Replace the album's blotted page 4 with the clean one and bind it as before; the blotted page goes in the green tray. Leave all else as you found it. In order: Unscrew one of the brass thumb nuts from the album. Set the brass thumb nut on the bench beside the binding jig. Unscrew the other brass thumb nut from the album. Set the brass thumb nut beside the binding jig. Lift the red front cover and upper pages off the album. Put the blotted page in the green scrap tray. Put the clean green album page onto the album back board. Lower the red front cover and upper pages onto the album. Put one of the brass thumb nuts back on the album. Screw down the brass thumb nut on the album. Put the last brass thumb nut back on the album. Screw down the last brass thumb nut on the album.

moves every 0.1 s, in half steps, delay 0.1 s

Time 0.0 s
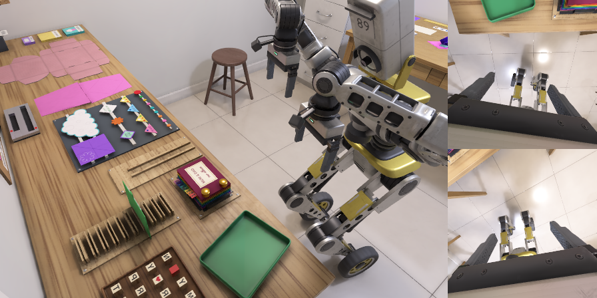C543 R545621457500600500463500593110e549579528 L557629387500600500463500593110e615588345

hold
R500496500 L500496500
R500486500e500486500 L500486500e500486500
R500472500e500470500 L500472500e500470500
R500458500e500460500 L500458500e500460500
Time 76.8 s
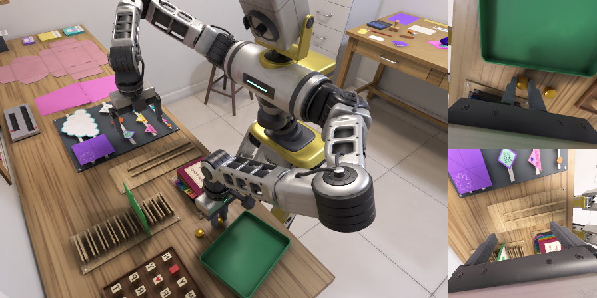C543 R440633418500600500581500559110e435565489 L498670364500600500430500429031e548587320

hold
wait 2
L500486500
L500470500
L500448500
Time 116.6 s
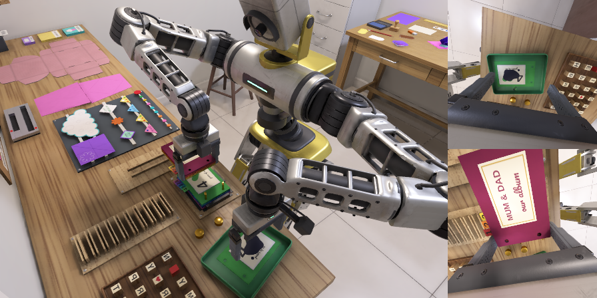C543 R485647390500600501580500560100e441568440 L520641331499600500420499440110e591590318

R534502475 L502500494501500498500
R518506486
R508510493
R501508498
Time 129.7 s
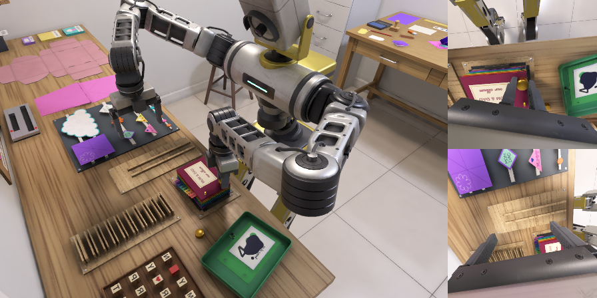C543 R440633419500600500581500559110e431573490 L501657387500600500520500402023e535585326

L499502502500622500500
L499502502500620500500e499500502
L500502500500620500500
L500502500500620500500
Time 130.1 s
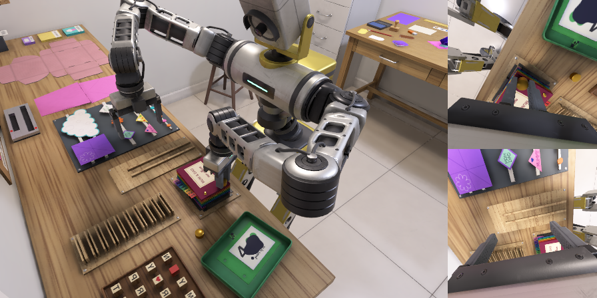C543 R440633419500600500581500559110e431573490 L500657387500600500436500423023e535586326

L500502500500622500500
L500502500500622500500
L500502500500620500500e500502500
L500502500500620500500
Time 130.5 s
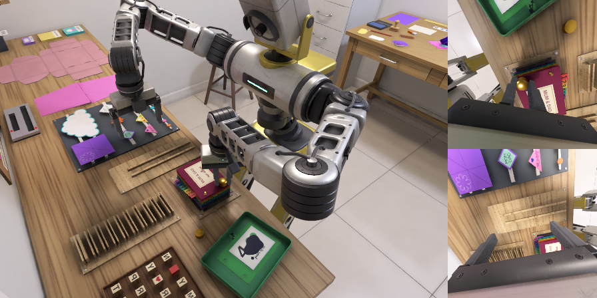C543 R440633419500600500581500559110e431573490 L500657387500600500400500502023e536587325

L500502500500620500500
L502502501500620500500
L502502501500622500500e499498502
L502502501500622500500
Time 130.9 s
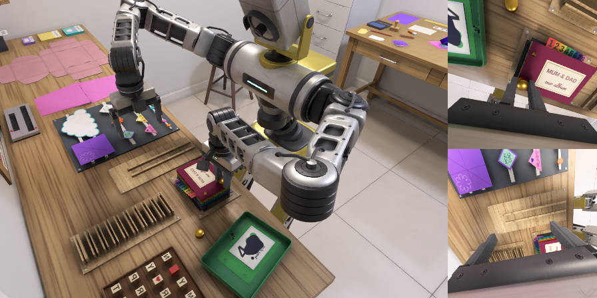C543 R440633419500600500581500559110e431573490 L500657387500600500439500579023e535588325

L502502501500620500500
L500502500500620500500
L500502500500622500500
L500502500500622500500e500498500
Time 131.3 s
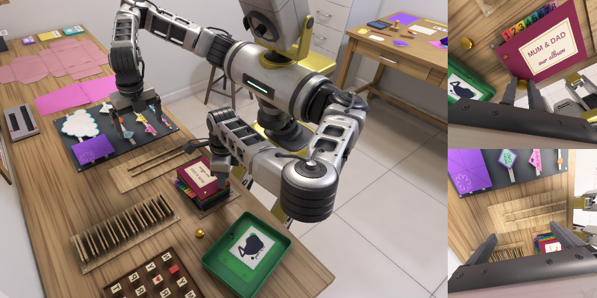C543 R440633419500600500581500559110e431573490 L500657387500600500524500597023e535589325

L501502498500612500500
L501502498500570500500
L501502498500526500512
hold
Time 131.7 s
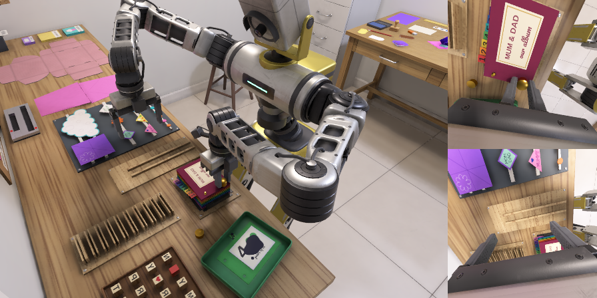C543 R440633419500600500581500559110e431573490 L500657387500600500578500563023e535589325

hold
hold
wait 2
L500498500500450500500
L500498500500400500500
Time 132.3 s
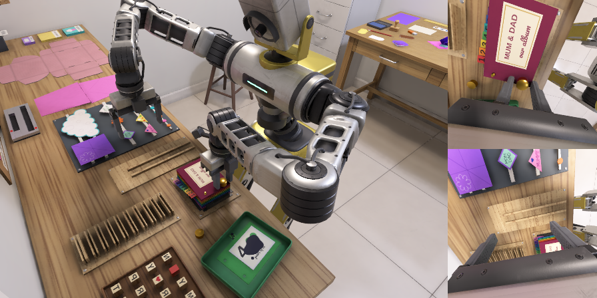C543 R440633419500600500581500559110e431573490 L500657387500600500578500562035e536589325

L500500500500382500500
L499500502500380500500e497496500
L499500502500378500500
L500500500500380500500e500494500
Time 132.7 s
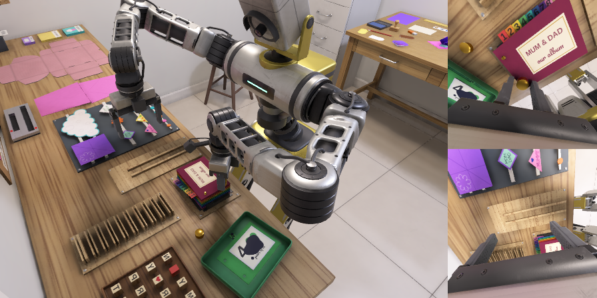C543 R440633419500600500581500559110e431573490 L500657387500600500510500600035e535589325

L501502498500380500500
L500500500500380500500e502490501
L500500500500378500500
L500498500500378500500
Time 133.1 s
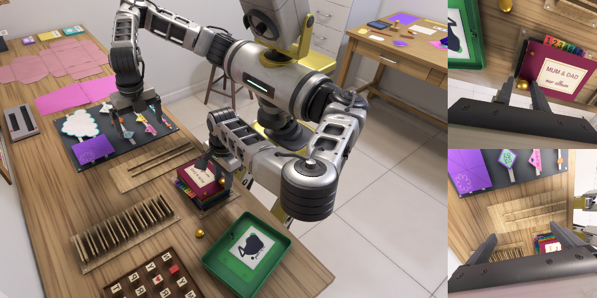C543 R440633419500600500581500559110e431573490 L500657387500600500436500577035e535587325

L500498500502380501500
L500500500502380501500
L499500502500380500500e499490502
L499500502500380500500
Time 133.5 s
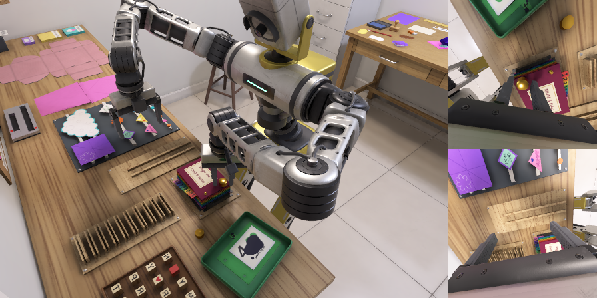C543 R440633419500600500581500559110e431573490 L501657387500600500401500487035e536587325

L500500500500380500500
L501500498500378500500
L501500498500378500500
L500500500500380500500e498492503
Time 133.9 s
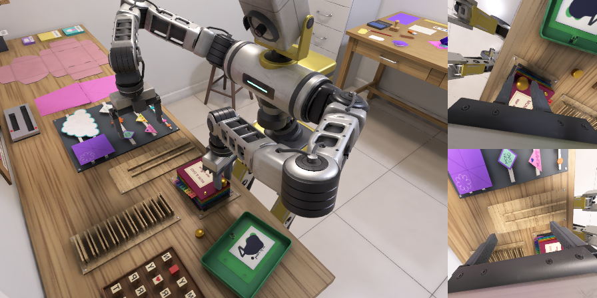C543 R440633419500600500581500559110e431573490 L500657387500600500448500414035e535586326

L500500500500380500500
L500500500500380500500
L500500500500380500500
L500500500500380500500e498492503
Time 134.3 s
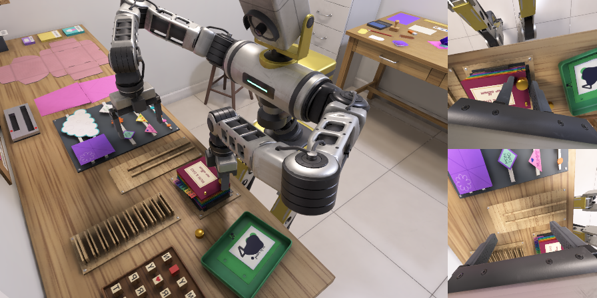C543 R440633419500600500581500559110e431573490 L501657387500600500534500406035e535585326

L499498502500380500500
L500500500500378500500
L500500500500378500500e500490503
L500500500500388500500
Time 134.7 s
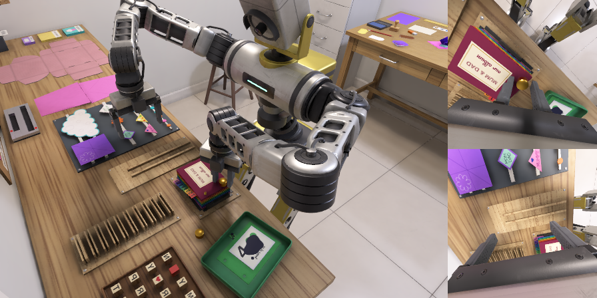C543 R440633419500600500581500559110e431573490 L500657387500600500595500468035e535584326

L500500500500430500500
L500500500500474500482
hold
hold
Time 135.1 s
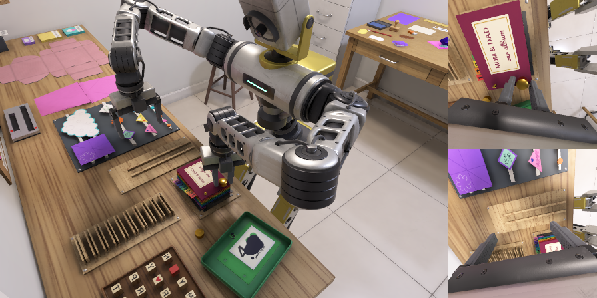C543 R440633419500600500581500559110e431573490 L500657387500600499598500522023e535582327

hold
L500500500500508500493
L500500500500550500504
L500500500500596500500
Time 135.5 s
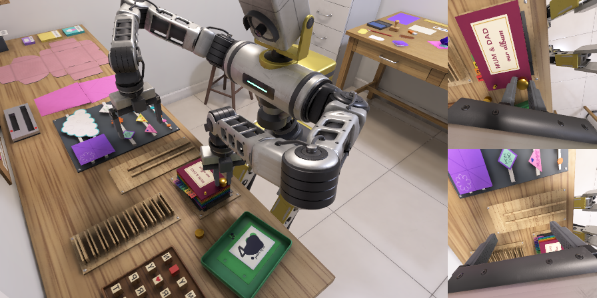C543 R440633419500600500581500559110e431573490 L500657387500600499599500515023e535582327

L500500500500616500500e501502498
L500500500500620500500
L500500500500620500500
L500500500500620500500
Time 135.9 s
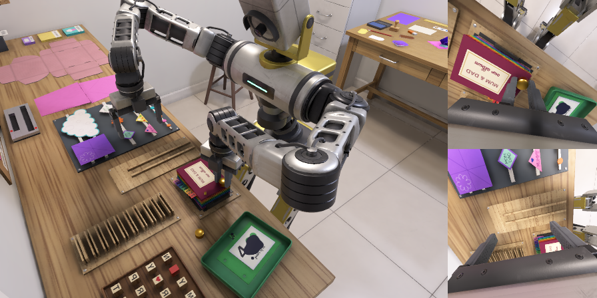C543 R440633419500600500581500559110e431573490 L500657387500600500577500436023e535583326

L500500500500620500500
L500500500500620500500e500502500
L500500500500622500500
L500500500500622500500
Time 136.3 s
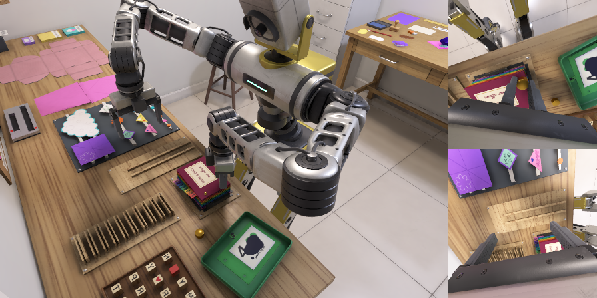C543 R440633419500600500581500559110e431573490 L500657387500600500498500400023e535585326

L500500500500620500500
L500500500500620500500e499500502
L500500500500620500500
L500500500499622502500
